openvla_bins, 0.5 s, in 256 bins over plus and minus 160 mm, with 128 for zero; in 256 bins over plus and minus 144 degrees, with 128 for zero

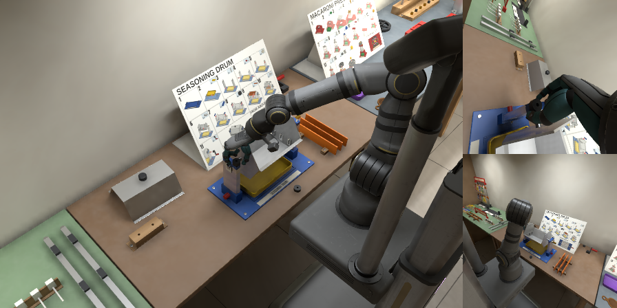R 14 22 1269, 0 69 72, -100 -2 2, 18, tips 13 18 104, 12 60 106, 6 37 62. Base. Camera 1116, -1 -69 -72

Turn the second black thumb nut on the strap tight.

128 128 128 128 131 131 22 128 133 128 129 120 128 128 128 128 128 128 128
